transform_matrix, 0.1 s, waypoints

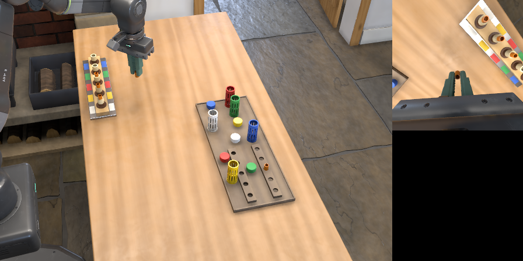R 524 294 108, 0 0 -100, -72 69 0, 11. Base. Camera 359 -895 1040, 20 68 -71, 96 -28 0
matrix: -0.692 -0.722 0.002 0.524 -0.722 0.692 -0.004 0.294 0.002 -0.004 -1.000 0.108; gripper: 0.011
base: 0.000 0.000 0.000

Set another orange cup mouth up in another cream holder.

matrix: -0.692 -0.722 0.001 0.473 -0.722 0.692 0.000 0.355 0.000 0.000 -1.000 0.102; gripper: 0.009
